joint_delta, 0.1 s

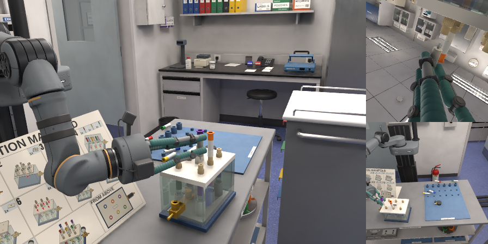R joints 53 -31 88 72 75 102 -73, 712 -42 222, 62 78 0, -39 31 -87, 23. Torso joints 939. Base. Camera 967 -698 509, -39 87 -31, 92 40 -3

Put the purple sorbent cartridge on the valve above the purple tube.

R493507518481499503503478 B500500500
